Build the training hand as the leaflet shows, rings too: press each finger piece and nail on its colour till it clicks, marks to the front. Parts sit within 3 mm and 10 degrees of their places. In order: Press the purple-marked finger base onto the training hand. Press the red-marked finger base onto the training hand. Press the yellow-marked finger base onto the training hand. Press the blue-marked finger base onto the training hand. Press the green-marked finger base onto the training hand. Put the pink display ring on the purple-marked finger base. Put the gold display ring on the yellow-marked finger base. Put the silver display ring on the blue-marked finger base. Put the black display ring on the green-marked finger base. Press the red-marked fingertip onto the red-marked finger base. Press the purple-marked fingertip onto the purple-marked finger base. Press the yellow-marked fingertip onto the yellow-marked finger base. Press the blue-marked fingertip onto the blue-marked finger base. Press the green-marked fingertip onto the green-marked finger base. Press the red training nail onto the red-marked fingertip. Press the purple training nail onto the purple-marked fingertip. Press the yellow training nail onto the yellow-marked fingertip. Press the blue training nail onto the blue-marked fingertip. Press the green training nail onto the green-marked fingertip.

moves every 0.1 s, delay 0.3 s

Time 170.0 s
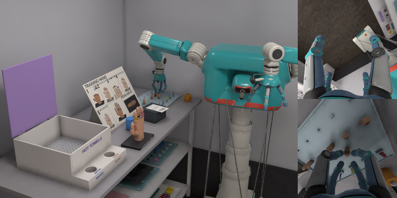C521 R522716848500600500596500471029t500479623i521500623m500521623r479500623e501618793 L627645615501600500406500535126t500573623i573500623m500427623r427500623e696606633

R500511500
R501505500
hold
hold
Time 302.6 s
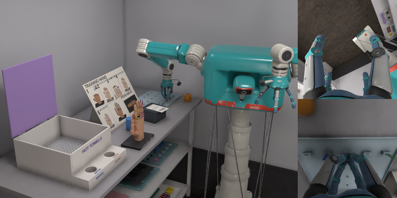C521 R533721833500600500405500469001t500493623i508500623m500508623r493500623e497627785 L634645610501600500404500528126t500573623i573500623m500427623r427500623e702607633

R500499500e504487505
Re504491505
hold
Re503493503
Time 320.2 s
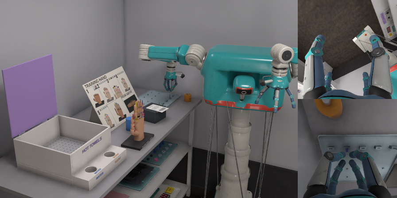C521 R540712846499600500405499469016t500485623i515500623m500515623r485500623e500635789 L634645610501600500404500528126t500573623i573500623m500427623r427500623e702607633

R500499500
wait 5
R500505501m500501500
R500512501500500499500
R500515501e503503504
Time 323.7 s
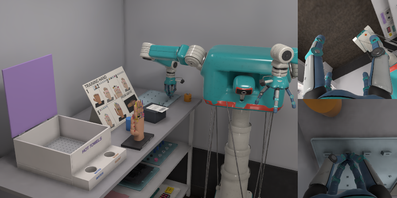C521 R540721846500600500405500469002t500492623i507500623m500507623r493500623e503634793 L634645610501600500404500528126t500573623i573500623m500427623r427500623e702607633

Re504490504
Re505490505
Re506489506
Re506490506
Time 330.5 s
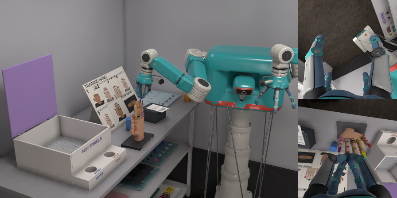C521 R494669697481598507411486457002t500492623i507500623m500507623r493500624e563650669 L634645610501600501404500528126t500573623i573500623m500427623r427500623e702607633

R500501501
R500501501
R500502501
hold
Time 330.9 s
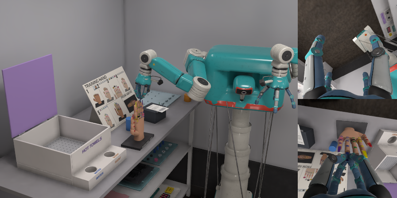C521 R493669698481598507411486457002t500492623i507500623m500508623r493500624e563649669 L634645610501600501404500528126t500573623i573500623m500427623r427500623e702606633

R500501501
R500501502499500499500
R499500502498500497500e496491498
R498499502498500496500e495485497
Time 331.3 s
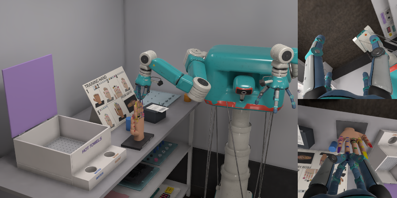C521 R493671698481598507411486457002t500492623i507500623m500508623r493500624e563650669 L634645610501600501404500528126t500573623i573500623m500427623r427500623e702606633

R499499501498500496500t500506497i490500494m500488493r511500494
Re498492499
hold
R500499501
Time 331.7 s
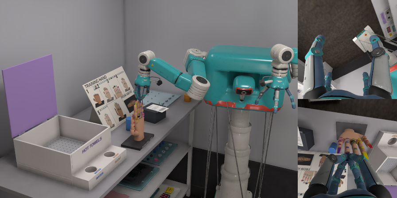C521 R492671698485599505410488457002t500492623i507500623m500508623r493500624e562646669 L634645610501600501404500528126t500573623i573500623m500427623r427500623e702607633

hold
hold
R500500502
R499500502500500499500e500493499
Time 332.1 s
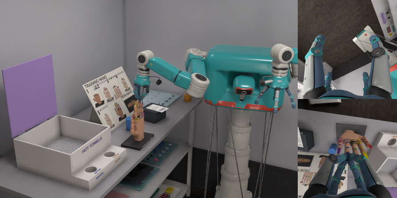C521 R492671698487599504410490458002t500492623i507500623m500507623r493500624e561644668 L634645610501600501404500528126t500573623i573500623m500427623r427500623e702606633

Re502489498
R500500501
R500501501e504493499
Re503492499
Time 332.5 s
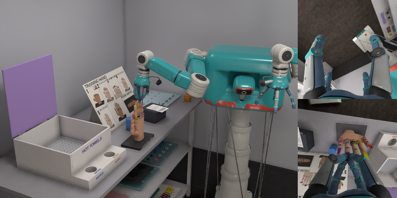C521 R492672698487599504410490458002t500492623i507500623m500507623r493500624e561643668 L634645610501600501404500528126t500573623i573500623m500427623r427500623e702607633

R500499501e497505501
hold
hold
hold
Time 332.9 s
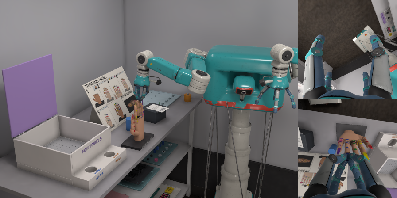C521 R492672698488599504410490458002t500492623i507500623m500507623r493500624e562639668 L634645610500600500404500528126t500573623i573500623m500427623r427500623e702607633

hold
hold
Rt500504498i494500497m500493496r507500496
Rt500501500i499500500m500499500r501500500
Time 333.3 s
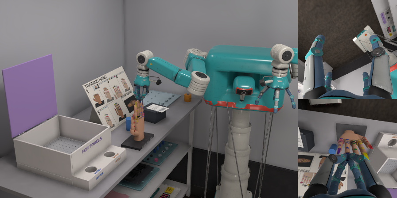C521 R492672698488599504410491458002t500492623i507500623m500507623r493500624e562641668 L634645610501600501404500528126t500573623i573500623m500427623r427500623e702607633

Rt500499500i501500500m500501500r499500500
Rt500497500i502500500m500502500r497500500
Rt500496499i504500499m500503499r496500499
Rt500496500m500504500r496500500
Rt500497500i504500500r497500500
Rt500499500m500503500r497500500
hold
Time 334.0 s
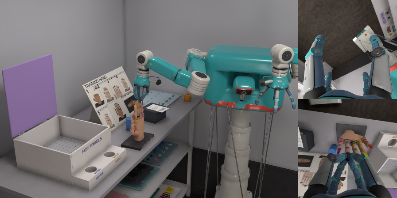C521 R492672698488599504410491458007t500489623i509500623m500510623r491500624e562641668 L634645610501600501404500528126t500573623i573500623m500427623r427500623e702607633

hold
hold
R500497501499500498500e496493500
R500496501498500496500e495486499
R500496501498501495500e494485499
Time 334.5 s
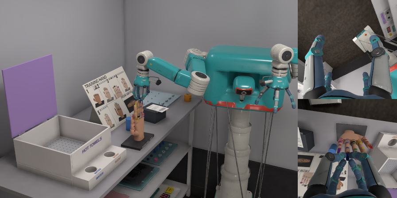C521 R492672698488599504410491458013t500487623i513500623m500513623r487500623e562642668 L634645610501600501404500528126t500573623i573500623m500427623r427500623e702607633

R500497501498501495500e492486500
R499497501498500495500e493483500
R499497501499500495500
R500497502
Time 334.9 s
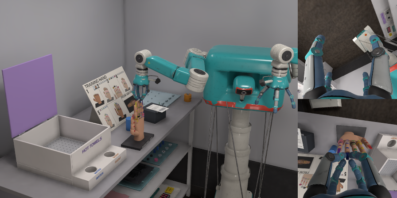C521 R492671698493600502409494458013t500487623i513500623m500513623r486500623e560637668 L634645610501600501404500528126t500573623i573500623m500427623r427500623e702607633

hold
hold
Rt500505500i495500500m500495500r505500500
hold
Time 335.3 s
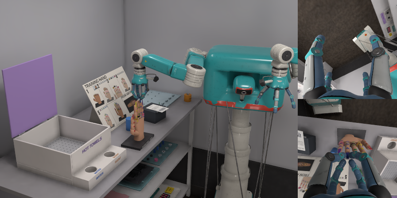C521 R492671698499600501409500459013t500487623i513500623m500513623r486500623e557632668 L634645610501600500404500528126t500573623i573500623m500427623r427500623e702607633

Ri494500500m500495500r506500500
Rt500505500i494500500m500494500r506500500
Rt500505500i494500500m500495500r506500500
Rt500501500i497500499m500498499r504500499
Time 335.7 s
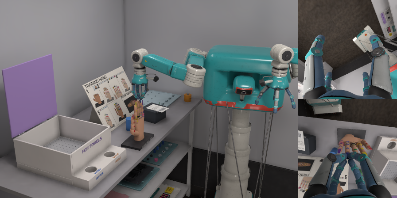C521 R492670698499600501409500459006t500491623i510500624m500510623r490500624e557632668 L634645610501600501404500528126t500573623i573500623m500427623r427500623e702607633

Rt500506495i488500492m500489493r511500493
Rt500513491i479500485m500480486r519500486
Rt500512492i481500487m500482488r517500488
hold
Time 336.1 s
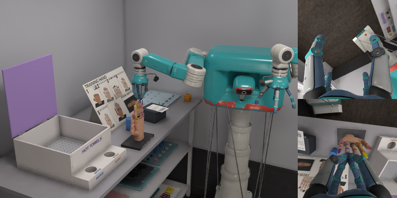C521 R492670698499600501409500459003t500492624i508500625m500509624r493500625e557632668 L634645610501600501404500528126t500573623i573500623m500427623r427500623e702607633

Rr515500491
Rt500510494
hold
hold
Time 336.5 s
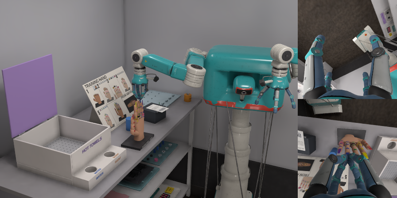C521 R492670698499600501409500459000t500494622i507500623m500507623r494500623e557632668 L634645610501600501404500528126t500573623i573500623m500427623r427500623e702607633

R500499501499499500500t500513492i478500485m500479486r519500487e500496500
R500501501t500514491i477500484m500478484r519500486e501493500
R500502501e502491500
R500503500e503491500
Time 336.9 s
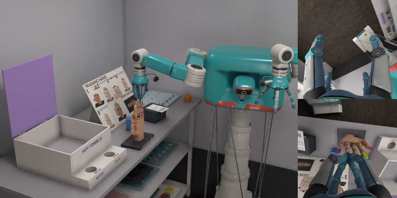C521 R492670698499600501409500459000t500493622i507500623m500507623r494500623e557632668 L634645610501600501404500528126t500573623i573500623m500427623r427500623e702607633

R500504500t500516490i474500481m500476482r521500485
R500505501500500499500t500518487i472500477m500473479r524500482
R500506501t500519485i470500474m500471476r526500479
R499507501t500519486r526500480
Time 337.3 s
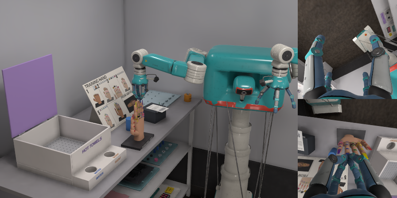C521 R492671698499600500409499458000t500494622i507500623m500507622r495500622e558628668 L635645610500600500404500528126t500573623i573500623m500427623r427500623e702607633

R500508501i470500475r525500480
R500509501r525500481
R499499501500500500500i471500476m500472477r527500477
hold
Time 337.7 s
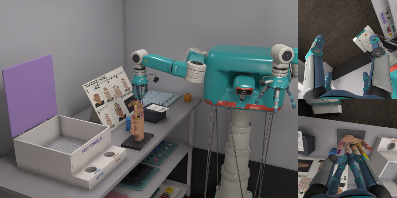C521 R492672698499600499409499458000t500494621i506500623m500507622r495500622e557628668 L635645610500600500404500528126t500573623i573500623m500427623r427500623e702607633

hold
hold
hold
hold
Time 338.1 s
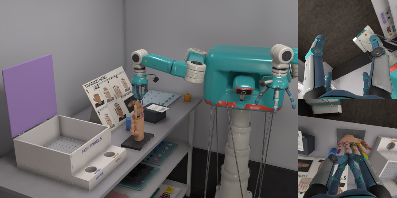C521 R492671698499600499409499458000t500494621i506500623m500506622r495500622e557628668 L634645610501600501404500528126t500573623i573500623m500427623r427500623e702607633

R500497500501500500500
R500495500
R500495501500500500500t500516489i473500479m500474480r524500481
Rt500514491i476500483m500478484r521500485
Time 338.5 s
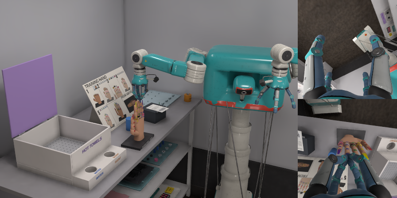C521 R492671698499600500409499458000t500495621i506500623m500507622r495500622e557628668 L634645610501600500404500528126t500573623i573500623m500427623r427500623e702607633

Rt500516489i474500480m500475481r524500482
Rt500514491i475500482m500477483r522500484
Rt500513492i477500484m500479485r520500486
R500494500t500515490i474500480m500476482r523500482
R500493500t500517488i472500477m500474479r525500479
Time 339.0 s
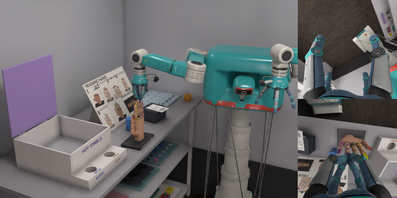C521 R492671698500600500409500458000t500494622i507500623m500507622r495500622e557628668 L634645610501600501404500528126t500573623i573500623m500427623r427500623e702606633

Rt500519486i469500474m500471476r528500476
Rt500516489i472500478m500474480r524500481
Rt500512492i477500483m500479485r519500486
hold
hold
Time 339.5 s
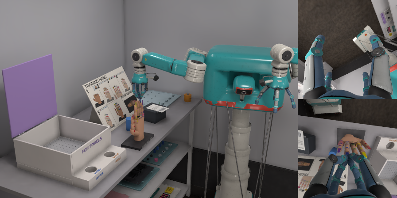C521 R492669698499600500409499458000t500495622i507500623m500507622r496500622e557627668 L634645610501600500404500528126t500573623i573500623m500427623r427500623e702606633

hold
hold
R500500502
hold
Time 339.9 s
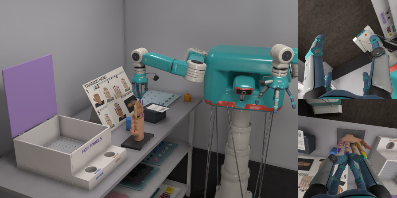C521 R492669698500600500409500458000t500494622i507500623m500507622r495500622e557627668 L634645610501600501404500528126t500573623i573500623m500427623r427500623e702607633

hold
hold
R500498501
R500496501
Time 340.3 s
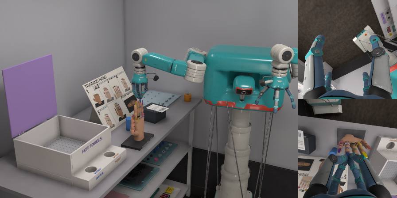C521 R492670698500600500409500458000t500494622i507500623m500507622r495500622e557627668 L634645610501600501404500528126t500573623i573500623m500427623r427500623e702607633

hold
hold
hold
hold
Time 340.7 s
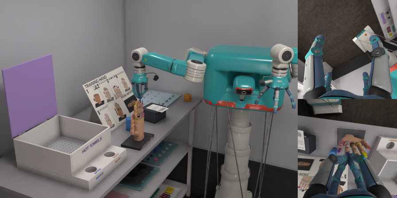C521 R492669698500600500409500458000t500494622i507500623m500507622r495500622e557627668 L634645610501600501404500528126t500573623i573500623m500427623r427500623e702607633

hold
R501498501
hold
R500498501
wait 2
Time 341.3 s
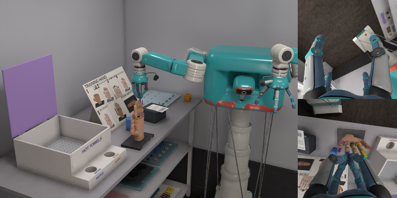C521 R492669698500600500409500458000t500494622i507500623m500507622r495500622e557626668 L634645610501600501404500528126t500573623i573500623m500427623r427500623e702607633

R500497501
R500496501
hold
hold
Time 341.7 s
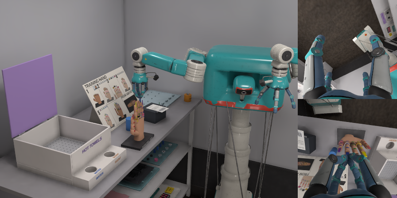C521 R492669698500600500409500458000t500494622i507500623m500507622r495500622e557626668 L634645610501600501404500528126t500573623i573500623m500427623r427500623e702607633

hold
R501494501
R501490501
R500490501e500491501
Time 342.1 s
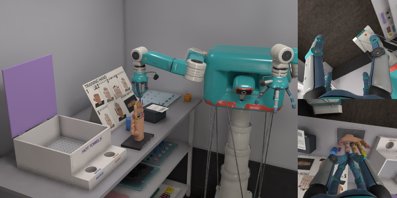C521 R492668698500600500409500458000t500494622i507500623m500507622r495500622e557626668 L634645610501600501404500528126t500573623i573500623m500427623r427500623e702607633

R500492501e502488501
hold
hold
hold
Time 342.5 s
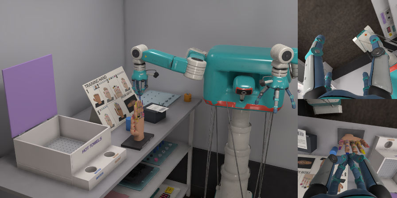C521 R492665698500600500409500458000t500494622i507500623m500507622r495500622e557624668 L634645610501600501404500528126t500573623i573500623m500427623r427500623e702607633

Rm501478485
Ri476501482m501478485
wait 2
Re499507499
Re494518499
R500499501e493525499
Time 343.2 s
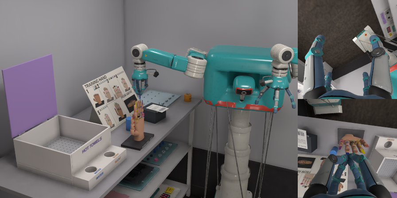C521 R492665698500600500409500458000t500494622i507500623m500507623r495500622e558622668 L634645610501600501404500528126t500573623i573500623m500427623r427500623e702607633

Re491529500
Re491527501
R502500501500499501500
R503501501501498504500
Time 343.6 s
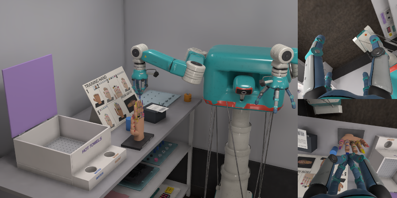C521 R492665698500600500409500458000t500494622i507500623m500507623r495500622e556628668 L634645610501600501404500528126t500573623i573500623m500427623r427500623e702606633

R504501500501497505500
R504501500501497505500t500512493i476501482m501478485
R504501500501497505500i476501482m501478485 L500499501
R503501500501497505500i476501482m501478485
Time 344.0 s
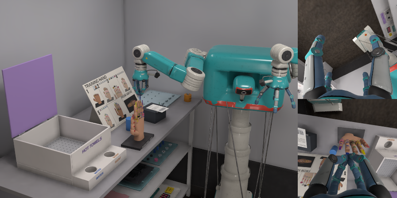C521 R493665698496600501410497456000t500494622i507500623m500507623r495500622e556636668 L634645610501600500404500528126t500573623i573500623m500427623r427500623e702607633

R504501501501497505500i476501482m501478484e508513501
R504502501501497505500i476501482m501478485e507517502
R502503501i476501482m501478485e506512501
R500503501i476501482m501478485e500505501
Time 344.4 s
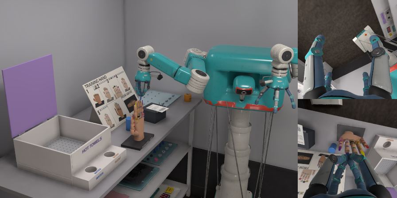C521 R494666697488599502413491452000t500494622i507500623m500507623r495500622e561639668 L634645610501600501404500528126t500573623i573500623m500427623r427500623e702607633

R498502502i476501482m501478485e499500500
R496502502i476501482m501478485e500495499
R496501502i476501482m501478485e500493499
R498501502i476501482m501478485e501494499
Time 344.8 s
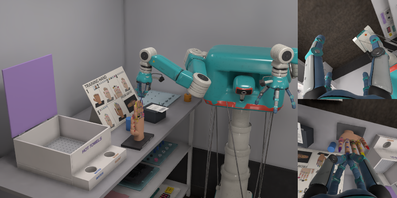C521 R494668698485599503414488450000t500494622i507500623m500507623r495500622e563644668 L634645610501600501404500528126t500573623i573500623m500427623r427500623e702607633

R499501502i476501482m501478485e502496499
Ri476501482m501478485e500500500
R500500501i476501482m501478485
R500501501i476501482m501478485
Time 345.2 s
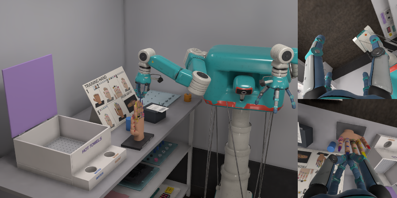C521 R493669698485599503414488450000t500494622i507500623m500507623r495500622e563641668 L634645610501600501404500528126t500573623i573500623m500427623r427500623e702606633

R500502501i476501482m501478485
Ri476501482m501478485e498508501
R499501502499500499500i476501482m501478485
R498500502498500497500i476501482m501478485e495493499
